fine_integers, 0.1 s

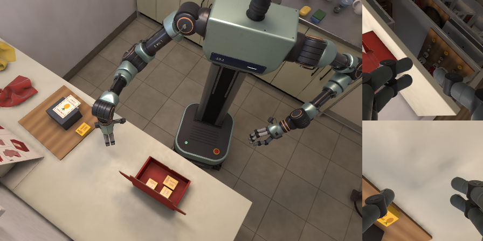R 480 -473 123, 5 -9 -99, 83 55 0, 68, tips 0 -43 145, 12 42 146, -12 42 146. L 296 206 104, 45 -63 -64, 0 71 -70, 25, tips 0 22 145, 12 -20 147, -12 -20 147. Base. Camera 847 -103 1244, -44 -5 -90, -27 96 8
47983,-47334,12278,14414,26895,-774,6786,0,-4314,14545,1151,4188,14645,-1152,4176,14644,29601,20591,10426,-2488,25005,-10264,2459,0,2176,14498,1151,-1994,14656,-1151,-1992,14685,0,0,0

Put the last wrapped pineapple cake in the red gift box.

47598,-51266,12377,17715,24897,-986,6843,0,-4341,14546,1152,4220,14647,-1152,4208,14646,29613,20582,10424,-2488,25006,-10254,2412,0,2157,14493,1152,-1946,14649,-1151,-1985,14690,-8,-10,-6
